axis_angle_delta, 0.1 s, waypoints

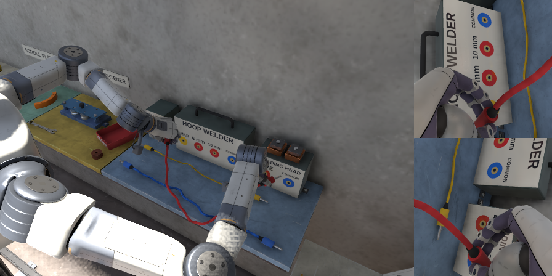R 668 -322 137, 50 -38 -78, 35 91 -23, 16, tips 15 31 124, 24 61 125, 7 61 125, -10 42 56, -22 42 51. L 554 59 137, 30 47 -83, -80 60 4, 16, tips 15 -33 123, 24 -64 125, 6 -64 124, -11 -43 56, -22 -42 51. Base. Camera 61 -705 853, 53 58 -62, 74 -67 1

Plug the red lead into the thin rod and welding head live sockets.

right position: 0.4 2.3 -0.2; rotation: -0.32 0.17 0.93 14.3; gripper: 0.1; thumb: 0.3 2.3 -0.8; index: -0.1 -1.3 -0.5; middle: -0.1 -1.1 -0.5; ring: 0.0 -0.1 0.1; little: 0.0 0.0 0.0
left position: 2.0 -3.3 -0.2; rotation: 0.08 0.19 -0.98 13.8; gripper: 0.1; thumb: 0.2 -2.1 -0.8; index: -0.2 1.1 -0.4; middle: -0.1 0.9 -0.4; ring: 0.1 0.1 0.1; little: 0.1 0.1 0.0
base: 0.0 0.0 0.0
